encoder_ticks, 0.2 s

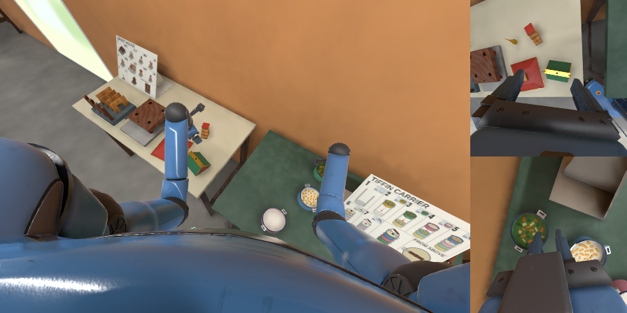R joints 13 19 70 -20 -82 72, 546 -395 133, 4 -35 -93, -99 -12 0, 29. L joints 10 11 110 0 -100 126, 547 301 293, 35 7 -94, -64 -72 -29, 94. Torso joints 817. Base. Camera 96 13 965, 48 10 -87, 20 -98 0
2190,2260,2839,1822,1119,2872,29,2165,2169,3302,2046,909,3484,94,817,0,0,2048

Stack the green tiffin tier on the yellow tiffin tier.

2185,2282,2759,1808,1180,2899,29,2166,2168,3304,2046,909,3484,94,817,0,0,2048
